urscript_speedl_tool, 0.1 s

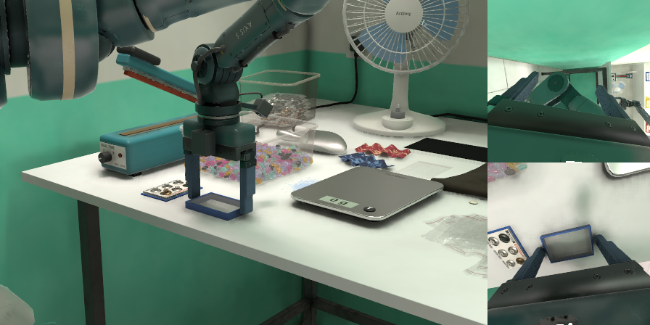R -38 356 1034, 0 100 0, 76 0 -65, 99. L -747 613 656, 27 18 94, 41 -91 6, 110. Base. Camera 1125, 0 28 96, 100 0 0

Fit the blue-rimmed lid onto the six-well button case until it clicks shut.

speedl(in_tool([-0.001, 0.001, 0.007, 0.00, 0.00, 0.00]), a=5) # right
rq_move(25) # right
speedl(in_tool([0.000, 0.000, 0.000, 0.00, 0.00, 0.00]), a=5) # left
rq_move(0) # left
set_base([0.000, 0.000, 0.00])
